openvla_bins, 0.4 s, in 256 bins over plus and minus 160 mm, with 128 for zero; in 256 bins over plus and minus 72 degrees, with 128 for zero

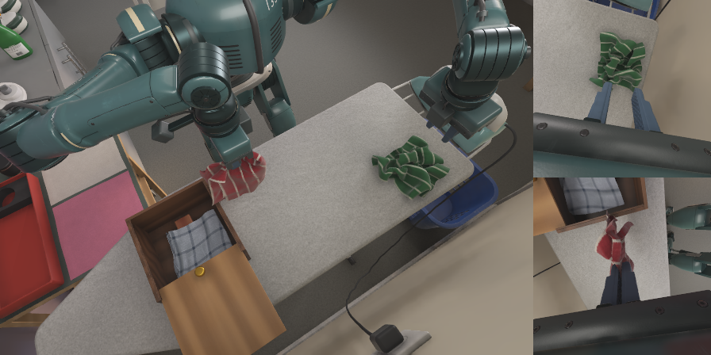R -63 -32 542, 6 44 90, -50 -76 41, 2. L 339 -94 563, 27 30 92, 52 76 -40, 30. Base. Camera 813, -6 -44 -90

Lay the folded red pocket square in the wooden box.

63 160 109 128 128 128 6 128 128 128 128 128 128 69 128 128 128
